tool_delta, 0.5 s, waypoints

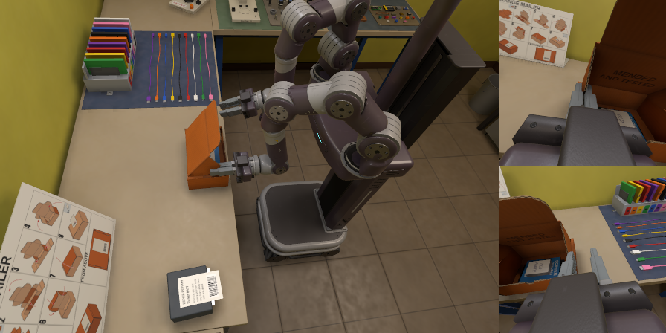R -21 806 787, -94 35 -6, -11 -11 99, 30. L -41 847 545, -99 5 -16, -16 -1 99, 6. Base. Camera 1709, 8 83 56, 100 -10 0

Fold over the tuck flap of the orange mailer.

R549530507508473483532 L500500500500500500494 B500500500
